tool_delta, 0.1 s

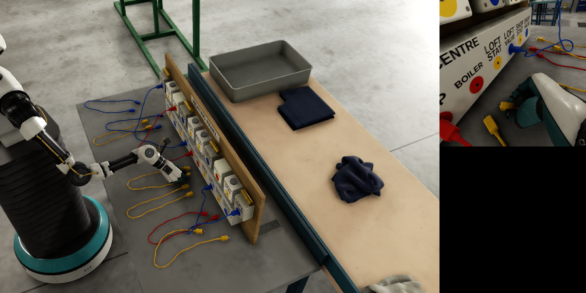R -102 1491 1225, 53 77 36, 55 0 -83, 2, tips 15 34 124, 19 58 126, 7 44 66, -9 40 59, -21 40 53. Base. Camera 1506, 3 72 69, 100 -4 0

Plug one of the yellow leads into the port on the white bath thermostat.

R503501492500500500498t504523491i501477490m500500498r500500499l500501499 B500500500
